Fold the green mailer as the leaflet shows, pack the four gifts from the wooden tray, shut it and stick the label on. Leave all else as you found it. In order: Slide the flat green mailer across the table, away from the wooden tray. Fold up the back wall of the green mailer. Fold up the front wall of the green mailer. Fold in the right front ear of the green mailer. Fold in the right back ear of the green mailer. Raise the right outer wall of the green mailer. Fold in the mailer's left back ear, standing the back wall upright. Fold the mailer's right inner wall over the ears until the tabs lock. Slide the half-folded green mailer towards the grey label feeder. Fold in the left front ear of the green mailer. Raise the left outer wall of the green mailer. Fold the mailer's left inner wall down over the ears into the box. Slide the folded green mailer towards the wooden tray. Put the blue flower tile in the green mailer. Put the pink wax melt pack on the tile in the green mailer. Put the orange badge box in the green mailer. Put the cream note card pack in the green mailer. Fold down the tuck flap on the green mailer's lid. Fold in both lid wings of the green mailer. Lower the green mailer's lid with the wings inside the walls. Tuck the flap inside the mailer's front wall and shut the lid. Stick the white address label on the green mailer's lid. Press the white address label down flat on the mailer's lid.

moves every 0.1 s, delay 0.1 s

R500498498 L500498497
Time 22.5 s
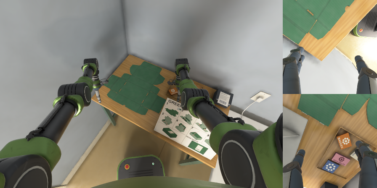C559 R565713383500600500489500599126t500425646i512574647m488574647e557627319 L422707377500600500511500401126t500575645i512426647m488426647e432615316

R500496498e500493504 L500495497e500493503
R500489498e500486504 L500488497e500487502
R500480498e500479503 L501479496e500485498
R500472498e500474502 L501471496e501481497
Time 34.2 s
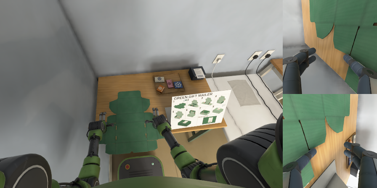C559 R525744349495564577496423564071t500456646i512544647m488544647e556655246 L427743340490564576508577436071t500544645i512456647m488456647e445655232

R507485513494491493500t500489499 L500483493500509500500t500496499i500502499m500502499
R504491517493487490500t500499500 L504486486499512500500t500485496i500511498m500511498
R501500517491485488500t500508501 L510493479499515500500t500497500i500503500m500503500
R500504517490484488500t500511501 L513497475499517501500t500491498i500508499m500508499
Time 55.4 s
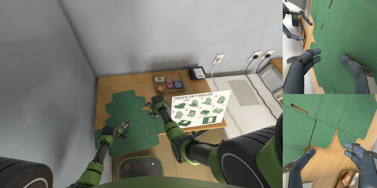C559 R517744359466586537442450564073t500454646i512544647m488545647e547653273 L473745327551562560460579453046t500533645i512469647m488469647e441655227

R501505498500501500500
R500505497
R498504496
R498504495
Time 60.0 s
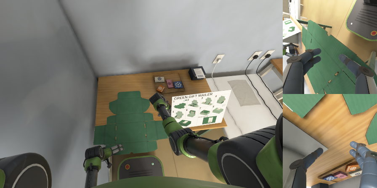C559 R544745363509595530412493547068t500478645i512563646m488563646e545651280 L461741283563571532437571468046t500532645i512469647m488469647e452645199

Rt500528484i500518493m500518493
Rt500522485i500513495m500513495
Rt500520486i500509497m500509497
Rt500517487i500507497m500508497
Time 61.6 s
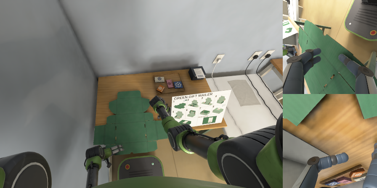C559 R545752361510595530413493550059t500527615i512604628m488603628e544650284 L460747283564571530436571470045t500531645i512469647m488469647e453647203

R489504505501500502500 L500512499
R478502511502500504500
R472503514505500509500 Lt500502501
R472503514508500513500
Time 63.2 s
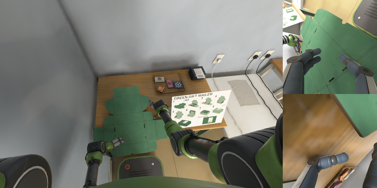C559 R529757368476583550425451544059t500527615i512603628m488604628e546652280 L462741297560568542444574462046t500532646i512469647m488469647e449648204

L511501545504480495500
L510510536504482496500
L507516522502488497500
L503517511501493498500
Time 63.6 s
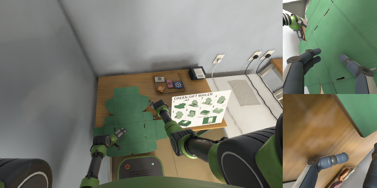C559 R529757368476583550425451544060t500527615i512604628m488604628e546652279 L465741310554563556457578454046t500532646i512469647m488469647e443651211

Ri500500501 L501515503
L500513501
L501510500t500504501
Ri500502498 Lt500507502
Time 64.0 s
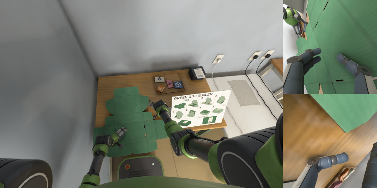C559 R529757368476583550425451544059t500527615i512602630m488604628e546652280 L466746314551562560461579452039t500526644i512469647m488469647e443652215

Ri500505495 Lt500510502
Lt500513502
Lt500514503
Ri500505495 Lt500516503
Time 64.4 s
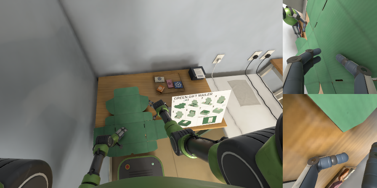C559 R529757368476583550425451544059t500527615i512602630m488604628e546652280 L466746314551562560461578452038t500524644i512469647m488469647e442652216

R499497501499496500500 L501504501t500517503
R496493503498489499500 L501504502t500518503
R493488505496482499500 L501504503t500519503
R491486506495479498500 L500504504t500520502
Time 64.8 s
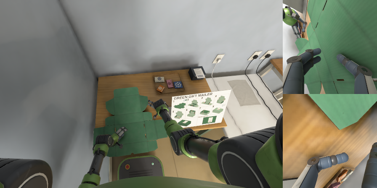C559 R529756369473584547421453540059t500527615i512603629m488604628e546651281 L466746314551562560461578452041t500527644i512469647m488469647e442652216

R490484506494478498500 L500504504t500520502
R490484505494477498500 L500505503t500520502
R489483503494477498500 L501505503t500521502
R489482501494477497500
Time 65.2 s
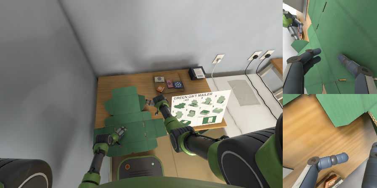C559 R525751371465588534412457522059t500527615i512602630m488604628e546651283 L465746315550562560461578452043t500529645i512469647m488469647e442653217

R489480498493477497500i500504495 Lt500522502
R489478496492477497500 L501506501
R489476493491478497500 Lt500522502
R490474490491478497500i500507493 Lt500523501
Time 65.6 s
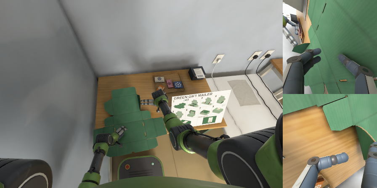C559 R522745370462591519408461504058t500527615i512601631m488604628e545650285 L465746316550562560461578451044t500530645i512469647m488469647e442653217

R492473481491481497500
R494472468491485497500i500504496 Lt500524501
R497475455492491498500i500501499
R500481446494497500500 Lt500524501
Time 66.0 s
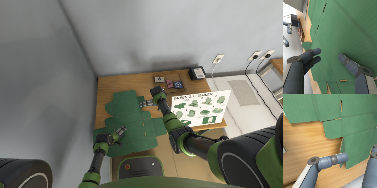C559 R519735362464593499408464486060t500527615i512604628m488603628e545651282 L465746316550562560461578452044t500530645i512469647m488469647e442653217

R502490442496501503500 Lt500525501
R504499441498502506500i500500499
R504506444498502507500 Lt500525501
R504512449499501507500 L500507500501501500500t500526501
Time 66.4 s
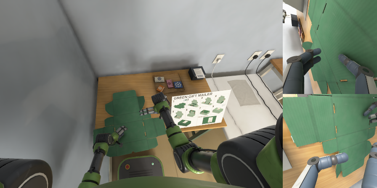C559 R520732345462592495409461487059t500527615i512603629m488603628e549655265 L465746316550562560461578452044t500531645i512469647m488469647e442653218

R502505470499501504500i500504497
R500488501500500499500
R497471530500500495500i500503497 Lt500526501
R496463546500500493500
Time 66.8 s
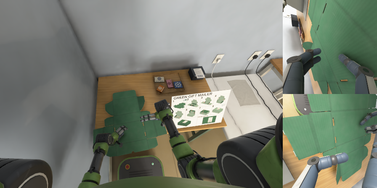C559 R520731335458590495410457488059t500527615i512603629m488603628e552656255 L465745317550562560460578452045t500531645i512469647m488469647e442653218

R496463553500500494500 Lt500526501
R497466555500500494500
R499471557500500495500 Lt500527501
R501475559501500495500
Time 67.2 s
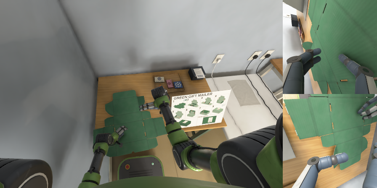C559 R520719352464593496408464488059t500527615i512603629m488603628e548655268 L465745316550562560461578452045t500531645i512469647m488469647e442653218

R505478560501502496500
R510479560501504496500
R513478549500508496500
R513476529500512496500 Lt500527500
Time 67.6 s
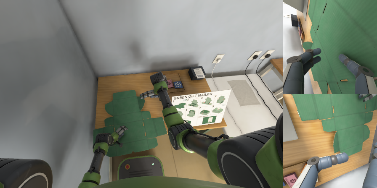C559 R522712372468595497406468490059t500527615i512603629m488603628e544649286 L465745316550562560461578452045t500532646i512469647m488469647e442653218

R508477501500515496500
R501479473501517497500 L500508499
R493486452501518499500
R487495441501519502500 Lt500528500
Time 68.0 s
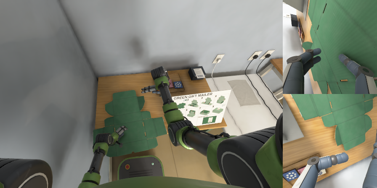C559 R524704371472596503404472507059t500527615i512603629m488603628e544648289 L465745316550562560461578452046t500532645i512469647m488469647e442653217

R484503438501519505500
R483508438503519506500
R485508450504515506500
R491505469
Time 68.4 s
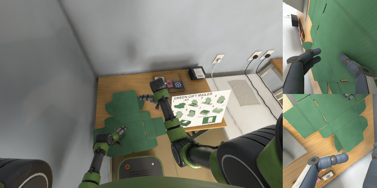C559 R519705351469594512410467527059t500527615i512603628m488603628e547654271 L465745316550562560461578452046t500532645i512469647m488469647e442653218

Lt500528500
R498501498
hold
hold
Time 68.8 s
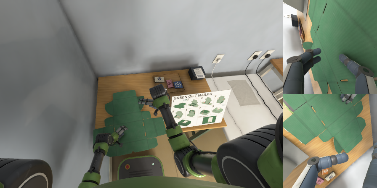C559 R518705346468593516412464531059t500527615i512603628m488603628e549655262 L465745316550562560461578452046t500532645i512469647m488469647e442653218

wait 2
R499501501
R498501502
Lt500529500
hold
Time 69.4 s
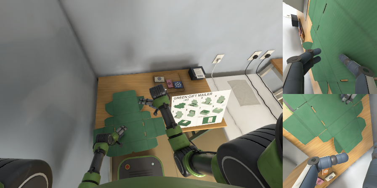C559 R518706346467593516412464531059t500527615i512603628m488603628e549655262 L465745316550562560461578452046t500532645i512469647m488469647e442653218

hold
R506513514502501495500 L500506499
R512527527505501490500 L500504499
R517537538507501486500 L500502499
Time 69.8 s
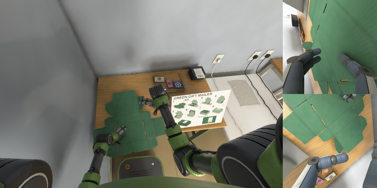C559 R519708348470594517411466531059t500527615i512603628m488603628e549655263 L465745317550562560461578452047t500533646i512469647m488469647e442653218

R518540540509501484500 L499500498
R520541538509500484500 L498493491500503500500t500525499
R522543533510500484500 L497487481499505501500
R525544528510499485500 L495489464498509503500t500518499
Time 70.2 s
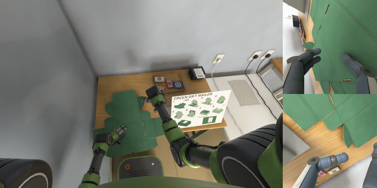C559 R525722360487596525407479529059t500527615i512603628m488603628e546654270 L465743315551562560460579453056t500543647i512469647m488469647e442652215

R527545523511499485500 L494494450497513504500t500510499
R525546518510499487500 L493499442497516504500t500501500
R521546513508499489500 L493501439496517504500t500495500
R513544508 L494502439496517505500t500488500
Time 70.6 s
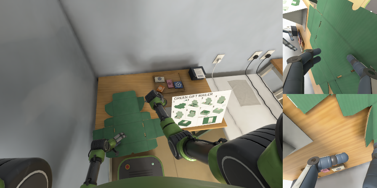C559 R535737369502593536404492526059t500527615i512603628m488603628e544652277 L464741300557566550450575457067t500553646i512469647m488469647e445649206

R506540503 L495501443496516505500t500482500
R501528500501500499500 L496501459497511503500t500484499
Lt500489499
hold
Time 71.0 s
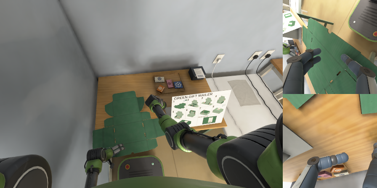C559 R537749371506592539404495526059t500527615i512603628m488603628e541649286 L462741282560570537440571463050t500536646i512469647m488469647e449644196

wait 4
R501499499
hold
R501499498
hold
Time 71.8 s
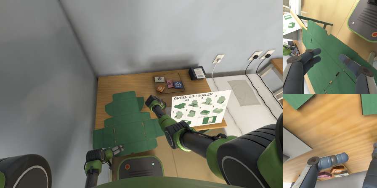C559 R537750371506592539404495526059t500527615i512603628m488603628e541648287 L462741282561571537440571463047t500533645i512469647m488469647e451644195

hold
hold
R495508496501500501500 L498509497
R489516493501500502500 L496517495500501500500
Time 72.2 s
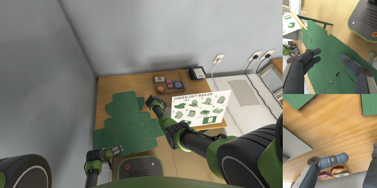C559 R537750370506592539404495526059t500527615i512603628m488603628e541649286 L462741282561570537440571463047t500533645i512469647m488469647e451644196

R481517492501500502500 L495522495
R478512493501500503500 L497521496
R483506495 L499519497
R488503496 L500517498
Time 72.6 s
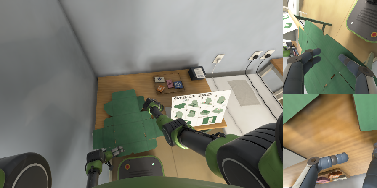C559 R531755368504592540404492526059t500527615i512603628m488603628e538647289 L461748280561570536440571463045t500531645i512469647m488469647e453645198

R484502496501500503500 L500512498
R474503495501500505500
R465504494502500507500
R462505494502500508500 Lt500502501
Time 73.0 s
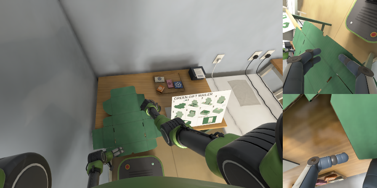C559 R524756367500591541404489526059t500527615i512603628m488603628e536646290 L461752280561570536440571463045t500531645i512469647m488469647e452646201

R464504498502499511500
R470503502502497515500
R476501507502496518500 Lt500502500
R481500509503495520500
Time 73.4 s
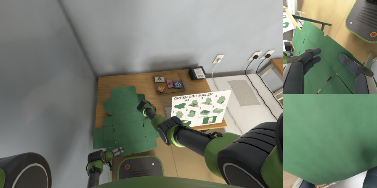C559 R513757367490590543406478525059t500527615i512603628m488603628e533645291 L461752280561571536440571463046t500532646i512469647m488469647e453646201

R483499511503495520500
R485498511503495519500 L501498500t500499500
R490499508502497514500 L500487500
Ri500501499 L500476502501499500500
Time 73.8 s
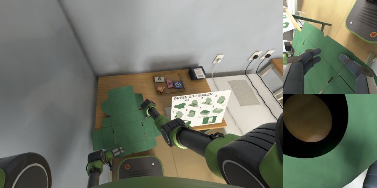C559 R506757371466583544413454518059t500527615i512603629m488603628e536647289 L461752280561571536440571463047t500533646i512469647m488469647e452646201

R498499501501499503500 L502470513503495500500
Rt500500501 L504472526505490500500
Ri500502498 L505478541507485500500
Rt500499501 L506485550508481500500
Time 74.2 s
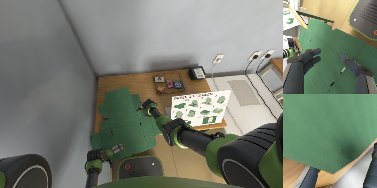C559 R505757372462581544415450517059t500527615i512603628m488603628e537647290 L461744284559570541441572462046t500532646i512469647m488469647e450645197

L507488555508479500500
Rt500499500i500501499 L507491555509479500500
Rt500499499i500501500 L507500549509480500500
R501500499t500500499i500499501 L507510540509482500500
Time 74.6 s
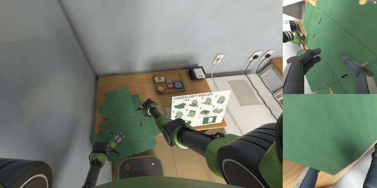C559 R505757371462581544415451517060t500527616i512604627m488603628e537647290 L463739305546565561452576456046t500532646i512469647m488469647e441647202

Ri500498502 L505517525506487500500
Ri500497503 L503518512
Rt500500502i500505495 L501517503
Ri500506494 L501514500501499500500
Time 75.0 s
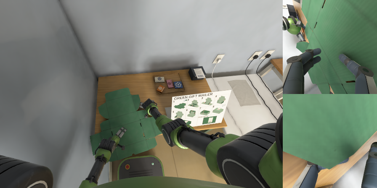C559 R505757371462581544415451517058t500527614i512601631m488603628e537647289 L464744313537561571458578455046t500532646i512469647m488469647e437650210

Rt500499503i500505494 L501511499
Lt500507501
Ri500505495 Lt500510502
Rt500499500i500506494 Lt500513503
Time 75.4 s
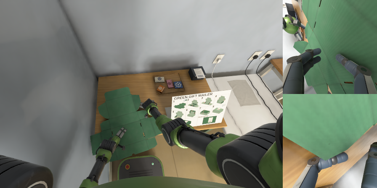C559 R505757372462581544415451517058t500527617i512601631m488603628e537647290 L464747314535560572458579455037t500524643i512469647m488469647e437651212

Rt500500498 Lt500515503
Rt500500496 Lt500517503
Lt500518503
R499500500t500499498 L502504500t500519503
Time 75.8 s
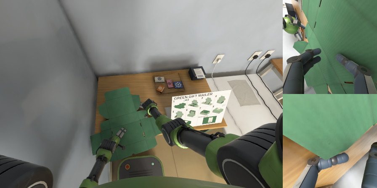C559 R505757372462581544415451517058t500527615i512602630m488603628e537647290 L464746314535560571458579455038t500524644i512469647m488469647e437651212

R497500500t500499501 L504504501t500521503
R495500500t500498504 L506504503t500522503
R493500501t500498507 L508505505t500522503
R492500501500499502500t500498508 L510506506t500522502
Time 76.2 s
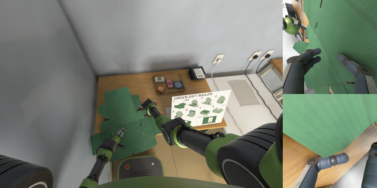C559 R504757372462581544415451517059t500527615i512601630m488603628e537646291 L465746315535560571458578455042t500528645i512469647m488469647e437651212

R491499502500497504500t500499506 L511506506t500522502
R491498503499495506500t500501502 L511506506
R491497503499494507500t500503496 L510507505t500521502
R491496503499494507500t500503495 L509507505t500521502
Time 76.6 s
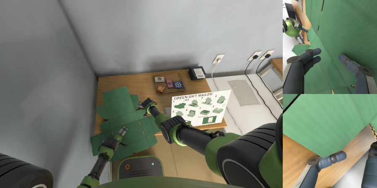C559 R502757372457580542416447515059t500526621i512601631m488603628e536645292 L467746317535561571457578454044t500531645i512469647m488469647e436652215

R492496502500495506500 L508507504t500522502
R495497501500496505500 L507507503
R497498500
Lt500522502
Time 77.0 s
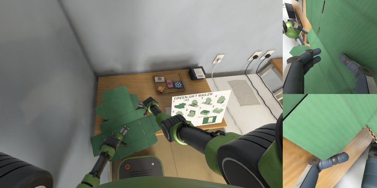C559 R499756373450578539419442512057t500528617i512601631m488603628e537645294 L469745318535561571457578454045t500531645i512469647m488469647e436652216

hold
hold
R499496505503492501500 Lt500523502
R498493509506486501500 Lt500523501
R498490513508481502500
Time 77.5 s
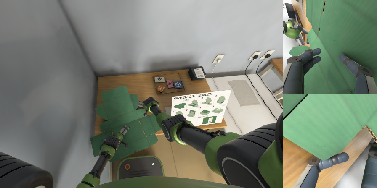C559 R499756373449577538420441510057t500528617i512601631m488603628e537645294 L469745318535561571457578454045t500531645i512469647m488469647e436652217

R498489514509479502500
R497488514510479502500
R497487513511479502500i500506494
R497485510511480502500 Lt500523501
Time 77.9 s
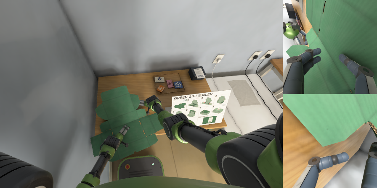C559 R498752377439572532421440487057t500528617i512601631m488603628e539644296 L469745318535561571457578454046t500532645i512469647m488469647e436652217

R497484508511480502500
R497483505509480502500
R496482502507479502500
R496482495502479501500
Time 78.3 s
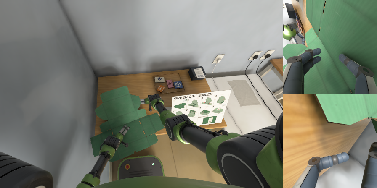C559 R496747380431568525429442461057t500528617i512601631m488603628e541645295 L469745318535561571457578454046t500532645i512469647m488469647e436652217

R497482488497480499500 Lt500524501
R498483481491483496500
R500486478488486493500
R501491482490491494500
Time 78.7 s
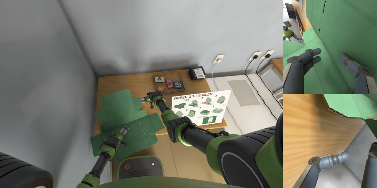C559 R495741377428569508438442447057t500528617i512601631m488603628e543647293 L469745318535561571457578454046t500532645i512469647m488469647e436652217

hold
hold
hold
hold
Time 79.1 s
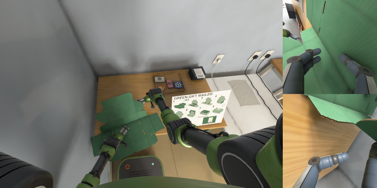C559 R495739372432573497439441447058t500528617i512602630m488603628e543647292 L469745318535561571457578454046t500532645i512469647m488469647e436652217

R506495484495501496500 L502509500
R512490467491502491500
R518488453488503488500 L501508499t500525501
R520490449487504487500
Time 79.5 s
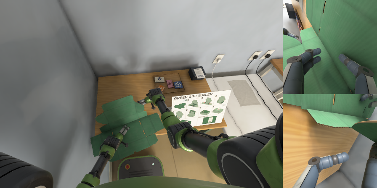C559 R497737366436577493435441452058t500528617i512602629m488603628e543649287 L469745318535561571457578454045t500532645i512469647m488469647e436652216

R521494448487505487500
R521498450488504488500
R520502453490503490500
R517502462493502491500
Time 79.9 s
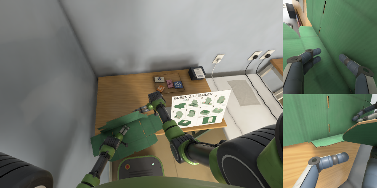C559 R505735349448584485424446464058t500528617i512604628m488603628e546653274 L469745318535560571458578455046t500532646i512469647m488469647e436652217

R508490489496501492500
R498474518500500491500
R490461541502500491500
R487458551503500492500
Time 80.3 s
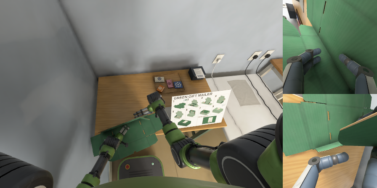C559 R507731346456588483418453467059t500528617i512604628m488603628e547654270 L469745319535560572458579455046t500532646i512469647m488469647e436652217

R487461556503501492500
R489466559503502493500
R492470562502504493500 Lt500525500
R495473563502506493500
